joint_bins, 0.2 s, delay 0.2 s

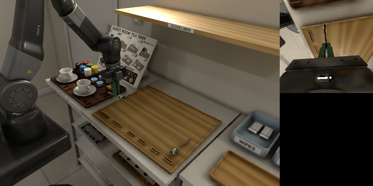R joints 2 31 110 -13 41 -75, 433 -109 961, -2 -15 -99, 99 -12 0, 5. Torso joints 508. Base. Camera -119 -700 1459, 66 54 -52, 65 -76 4

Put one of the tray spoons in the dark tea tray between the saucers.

112 126 127 134 133 109 0 128 128 128 128
